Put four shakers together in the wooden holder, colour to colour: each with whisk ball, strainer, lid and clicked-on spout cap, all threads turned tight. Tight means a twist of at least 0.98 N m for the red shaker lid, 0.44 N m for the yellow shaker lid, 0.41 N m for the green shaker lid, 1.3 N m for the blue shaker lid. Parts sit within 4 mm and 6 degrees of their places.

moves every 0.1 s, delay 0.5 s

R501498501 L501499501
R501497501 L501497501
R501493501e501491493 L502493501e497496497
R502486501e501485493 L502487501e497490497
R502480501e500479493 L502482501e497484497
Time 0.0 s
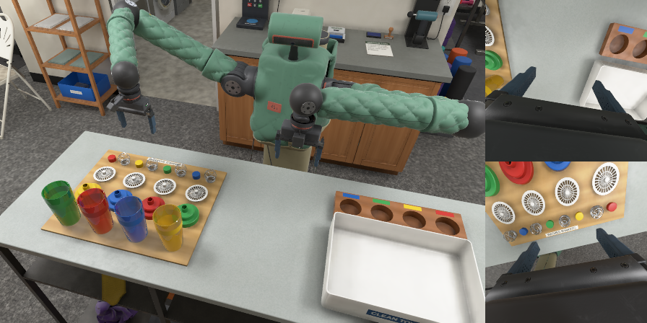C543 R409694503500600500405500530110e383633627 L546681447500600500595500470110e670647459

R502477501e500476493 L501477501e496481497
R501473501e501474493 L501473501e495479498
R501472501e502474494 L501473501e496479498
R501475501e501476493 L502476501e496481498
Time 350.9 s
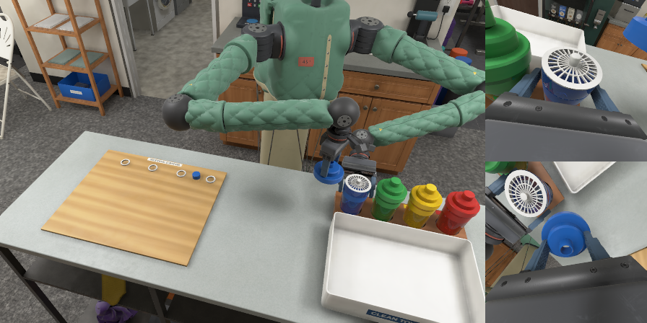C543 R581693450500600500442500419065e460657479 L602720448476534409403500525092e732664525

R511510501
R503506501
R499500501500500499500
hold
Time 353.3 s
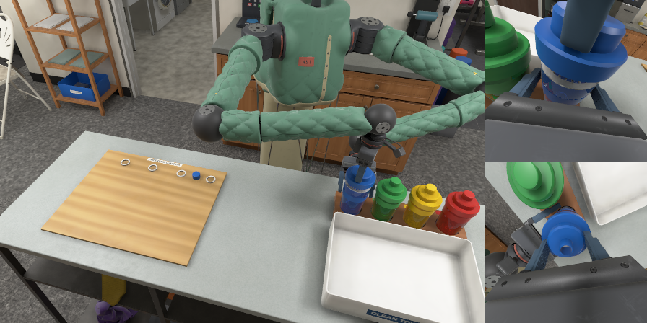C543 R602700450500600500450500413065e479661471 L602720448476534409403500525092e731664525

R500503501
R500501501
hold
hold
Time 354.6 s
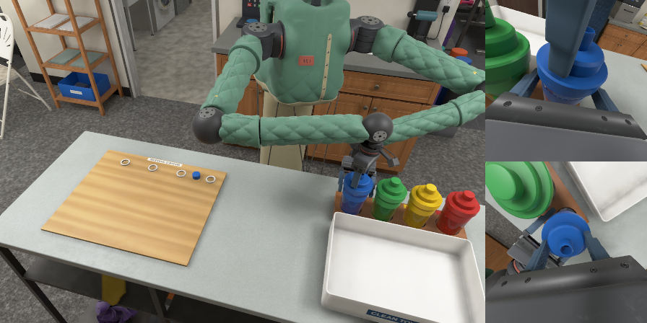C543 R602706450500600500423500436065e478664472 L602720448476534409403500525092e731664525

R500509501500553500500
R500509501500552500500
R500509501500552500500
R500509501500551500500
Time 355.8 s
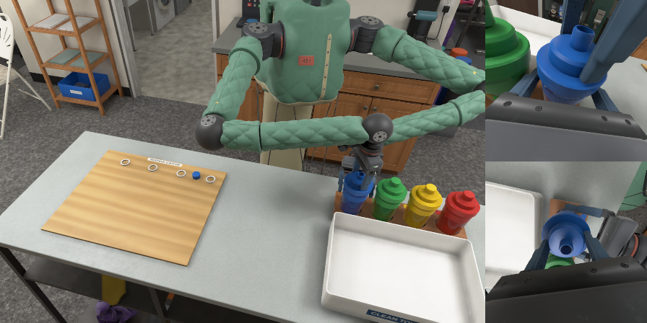C543 R602707450500600500505500600065e480672472 L602720448476534409403500525092e731664525

R500509501500552500500e498492499
R500509501500553500500e501502500
R500509501500552500500
R500509501500551500500
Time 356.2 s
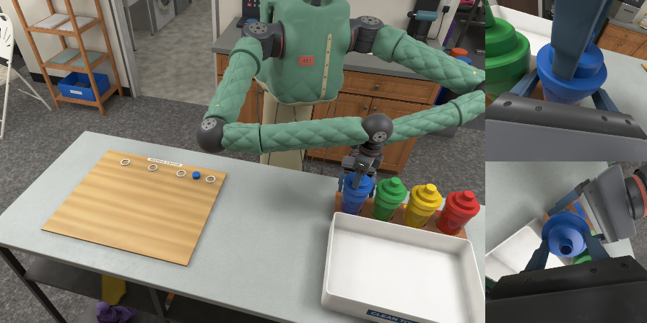C543 R602707450500600500572500569065e480675473 L602720448476534409403500525092e731664525

R500509501500551500500
R500509501500551500500
R499508501500548500500
R499505501500530500500e502502500
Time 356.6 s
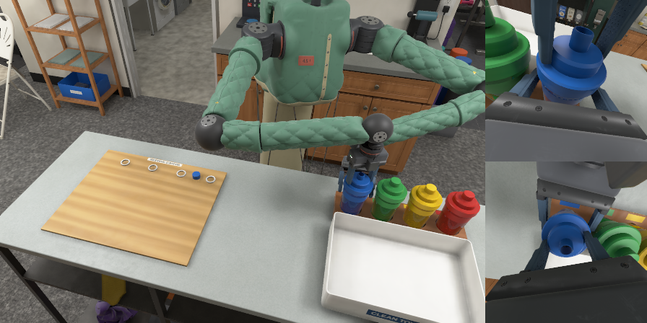C543 R602707450500600500600500498065e480672472 L602720448476534409403500525092e731664525

R500501501500511500511e500494499
R499500501
hold
R499500502
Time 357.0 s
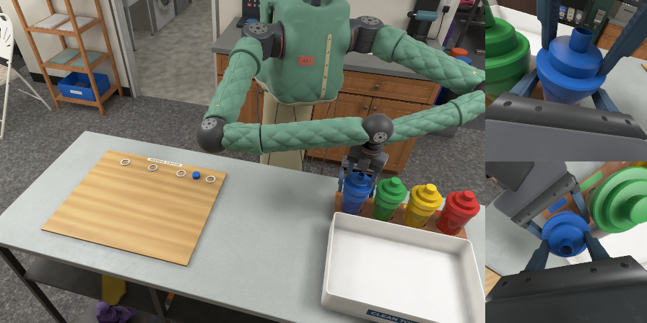C543 R602707450500600500571500430065e481675473 L602720448476534409403500525092e731664525

R500498502499497500500
R500497502499478500500
R500497502500458500500
R499498501500450500500
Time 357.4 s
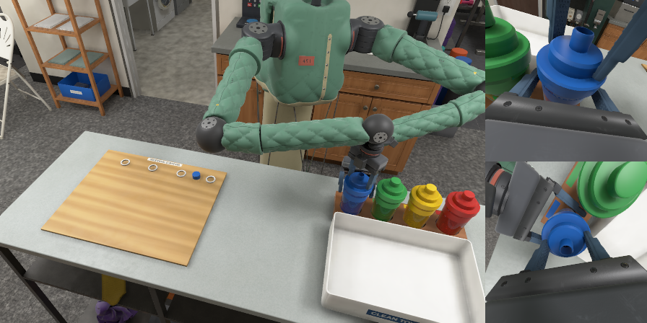C543 R602707450500600501558501418075e480673473 L602721448476534409403500525092e731664525

R499498501500447500500
R500498501500447500500
R500498501500448500500
R499498501500448500500 L499499501
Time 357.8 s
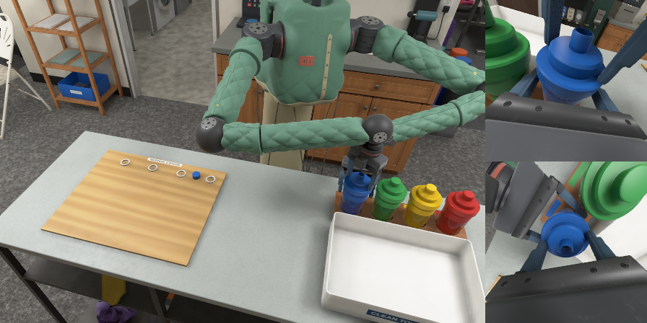C543 R602707450500600500575500434076e480672472 L602720448476534409403500525092e731663525

R499498501500447500500
R500499501500447500500
R500499501500448500500
R499499501500448500500
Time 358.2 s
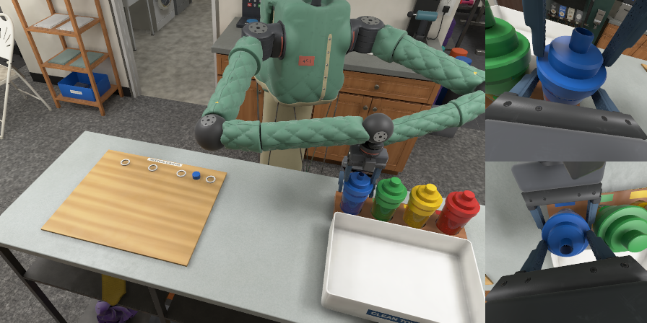C543 R602707450500600500600500506076e479669472 L602720448476534409403500525092e731663525

R499499501500447500500
R499499502500448500500
R499498502501447500500e501496499
R500498501501447500500
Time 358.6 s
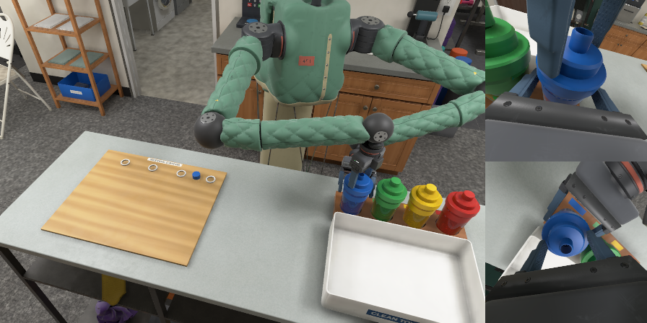C543 R602707450500600500565501576076e479667472 L602720448476534409403500525092e731663525

R500498501500448500500
R499499501500448500500
R499499501500448500500
R499499501500447500500
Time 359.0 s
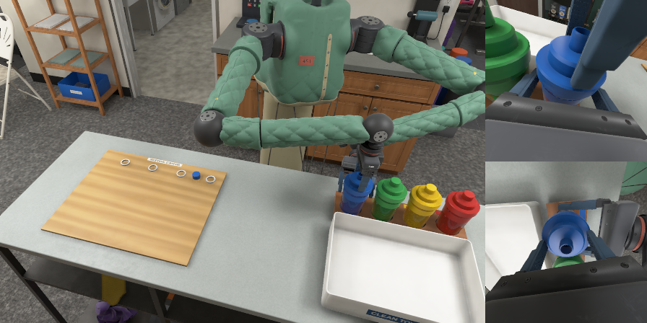C543 R602707450500600500491500600076e479665472 L602720448476534409403500525092e731664525

R500499501500448500500
R500498501500448500500
R500498501500448500500
R499498501500447500500
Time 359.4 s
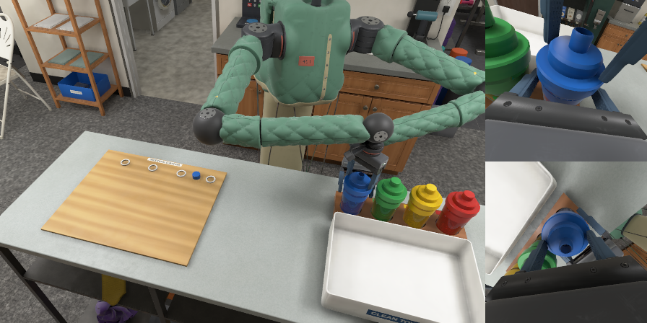C543 R602706450500600500422500562076e478663472 L602720448476534409403500525092e731664525

R499499501500447500500
R499499501500448500500e503498499
R499499501500451500500
R499500501500470500500
